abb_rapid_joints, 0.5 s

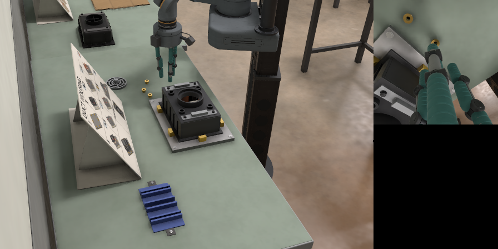R joints 16 -92 34 106 -11 46 41, 299 312 90, -1 0 -100, 38 -92 -1, 36. Torso joints 826. Base. Camera 160 1778 998, 3 -79 -61, -100 -6 2
MoveAbsJ [16.2,-92.0,34.1,106.1,-11.2,46.1,40.7], vmax, fine, tool0;
g_MoveTo 36.0;
Set_torso [826.5];
Set_base [0.0,0.0,0.0];

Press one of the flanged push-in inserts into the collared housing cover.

MoveAbsJ [20.8,-95.6,40.7,105.2,-9.4,39.3,41.8], vmax, fine, tool0;
Set_torso [828.0];
Set_base [0.0,0.1,0.0];
